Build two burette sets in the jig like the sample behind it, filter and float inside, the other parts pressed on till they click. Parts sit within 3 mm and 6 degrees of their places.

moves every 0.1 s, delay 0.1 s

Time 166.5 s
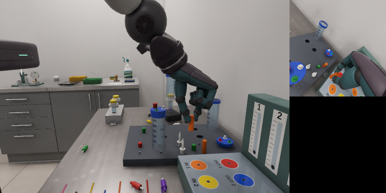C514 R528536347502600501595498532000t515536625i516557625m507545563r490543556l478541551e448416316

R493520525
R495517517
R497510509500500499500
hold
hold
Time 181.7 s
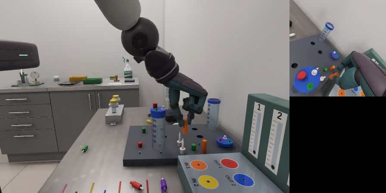C514 R527541354504600502595496531000t515536625i516557625m507545563r490543556l478541551e452417321

R497505504
hold
hold
hold
R499492500
R500484500
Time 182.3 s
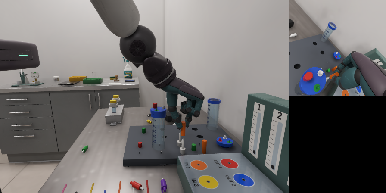C514 R526543355505600502595495531000t515536625i516557625m507545563r490543556l478541551e454419322

R500477498
R500474494
R503475483499500502500
R506478472499500503500
R508485465499500503500
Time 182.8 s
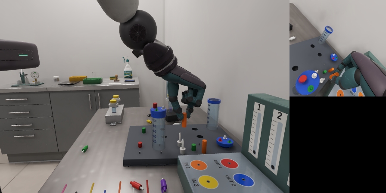C514 R526535354504600502595495531000t515536625i516557625m507545563r490543556l478541551e450414321

R507492463499500503500
R505499469
R503503478499500502500
R502503487
hold
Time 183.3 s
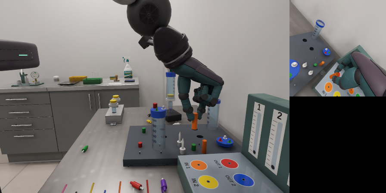C514 R530532341501600500595499531000t515536625i516557625m507545563r490543556l478541551e446416313

hold
hold
hold
R497500506500500499500
R496501513
R493507524501500498500
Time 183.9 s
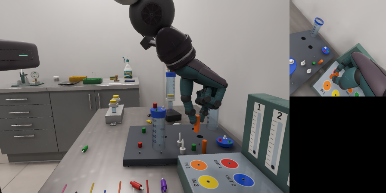C514 R530533340500600500595500531000t515536625i516557625m507545563r490543556l478541551e446416313

R491514532501500497500
R491520535501500497500
R491522532501499497500
R493520525
R495516517501500498500
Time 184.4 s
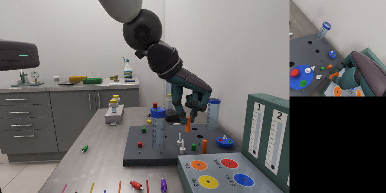C514 R527538351503600501595496531000t515536625i516557625m507545563r490543556l478541551e451417320

R497510509
hold
R498502501
hold
hold
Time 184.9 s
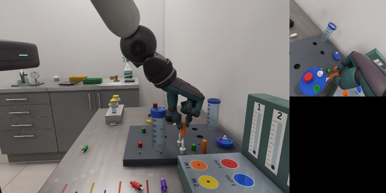C514 R526543355505600502595495531000t515536625i516557625m507545563r490543556l478541551e454419322

hold
R499492500
R499484500
R500476498
R500473494
R503474482499500502500
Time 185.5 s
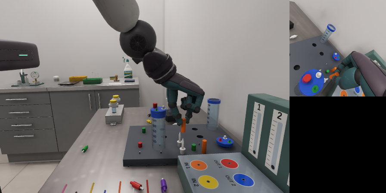C514 R526539356505600502595495531000t515536625i516557625m507545563r490543556l478541551e453416322

R505478471499500503500
R508485465499500503500
R507492463499500503500
R506499470499500503500
R504503478
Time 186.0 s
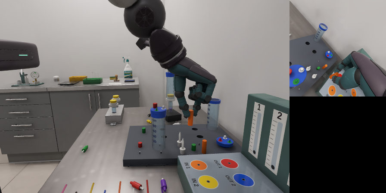C514 R529532345502600501595498532000t515536625i516557625m507545563r490543556l478541551e447414316

R502503487
R500502494
hold
hold
hold
